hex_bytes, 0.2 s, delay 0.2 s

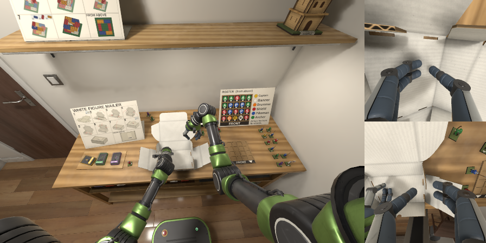R 66 749 496, 2 100 -5, 99 -2 12, 32, tips 0 -25 145, 12 23 147, -12 24 147. L -96 871 427, -2 93 37, -6 -37 93, 14, tips 0 16 145, 12 -15 146, -12 -15 146. Base. Head -5 50. Camera 894, 0 76 64, 100 0 0

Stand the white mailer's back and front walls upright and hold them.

804801802800800800BE0800800800800800800800800800800800800800800800C0A800800800800800800800800800800800800800800
